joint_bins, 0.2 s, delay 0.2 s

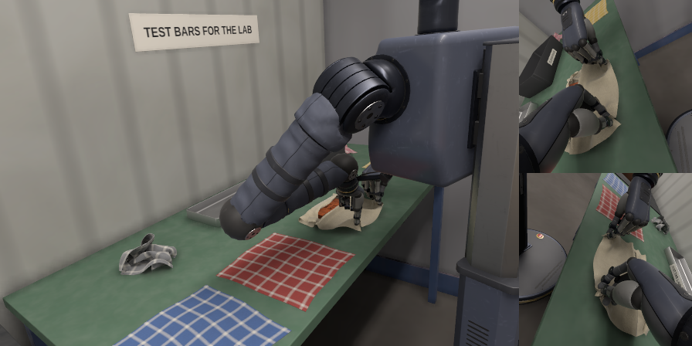R joints 13 61 -39 117 85 -63 -60, 340 -209 35, -1 0 -100, -4 100 0, 0, tips 16 57 121, 24 62 125, 5 39 121, -13 48 122, -27 51 109. L joints 36 29 -86 128 17 -69 38, 287 -35 35, -1 0 -100, -55 84 0, 0, tips 16 -47 124, 15 -61 126, 7 -45 63, -10 -43 56, -22 -42 51. Torso joints 759. Base. Camera -385 728 530, 79 -52 -31, -57 -82 -9

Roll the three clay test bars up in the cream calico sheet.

134 128 129 130 130 121 139 1 128 128 128 128 128 128 128 128 128 128 128 128 128 128 128 132 129 133 132 138 124 131 1 128 128 128 128 128 128 128 128 128 128 128 128 128 128 128 128 128 128 128
